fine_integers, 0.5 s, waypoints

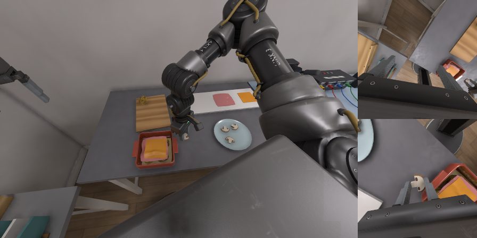R 365 -183 86, -10 -7 -99, -52 85 0, 34. L 552 278 322, 0 0 -100, 0 -100 0, 110. Base. Head -26 52. Camera 118 -33 571, 56 -27 -78, -44 -90 0
36507,-18321,8619,8154,-29099,557,3415,55192,27771,32208,31415,8,-3,11000,0,0,0,-4557,9006

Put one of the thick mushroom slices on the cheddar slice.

40784,-5877,8179,9834,-28613,550,3373,55188,27705,32234,31414,6,3,11000,9,1,-2,-4554,9005
